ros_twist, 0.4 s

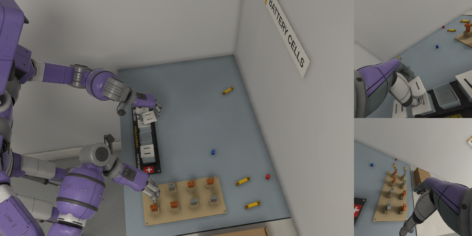R 478 -221 178, 0 0 -100, 91 -42 0, 96, tips 15 -12 123, 21 106 124, 4 106 125, -13 107 122. L 532 111 109, 0 0 -100, -98 -18 0, 47, tips 15 -14 124, 24 -76 126, 6 -76 125, -10 -42 56. Base. Camera 573 -674 1179, 5 58 -82, 99 -14 -4

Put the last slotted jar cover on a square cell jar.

right_twist: {linear: {x: 0.000, y: 0.000, z: 0.000}, angular: {x: 0.00, y: 0.00, z: 0.00}}
right_gripper: {position: 0.096}
right_thumb: {thumb_x: 0.000, thumb_y: 0.000, thumb_z: 0.000}
right_index: {index_x: 0.000, index_y: 0.000, index_z: 0.000}
right_middle: {middle_x: 0.000, middle_y: 0.000, middle_z: 0.000}
right_ring: {ring_x: 0.000, ring_y: 0.000, ring_z: 0.000}
left_twist: {linear: {x: -0.052, y: -0.130, z: -0.008}, angular: {x: 0.01, y: 0.01, z: -0.35}}
left_gripper: {position: 0.032}
left_thumb: {thumb_x: 0.000, thumb_y: 0.000, thumb_z: 0.000}
left_index: {index_x: 0.000, index_y: 0.000, index_z: 0.000}
left_middle: {middle_x: 0.000, middle_y: 0.000, middle_z: 0.000}
left_ring: {ring_x: 0.000, ring_y: 0.000, ring_z: 0.000}
cmd_vel: {linear: {x: 0.000, y: 0.000}, angular: {z: 0.000}}
